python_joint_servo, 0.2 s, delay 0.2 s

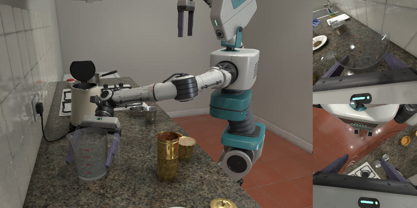R joints 160 -10 -112 47 -17 115 -120, 300 55 431, 0 0 -100, 0 100 0, 128. L joints 109 82 -123 76 -137 89 106, 339 804 56, -23 78 -58, 96 28 0, 128. Torso joints 350. Camera -182 1325 492, 43 -84 -32, -89 -46 0
right.servo_j([2.786, -0.170, -1.961, 0.825, -0.293, 2.006, -2.096])
right.gripper.move(0.128)
left.servo_j([1.903, 1.430, -2.153, 1.330, -2.398, 1.559, 1.846])
left.gripper.move(0.128)
torso.move(0.350)

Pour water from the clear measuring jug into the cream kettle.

left.servo_j([1.906, 1.433, -2.149, 1.344, -2.400, 1.571, 1.849])
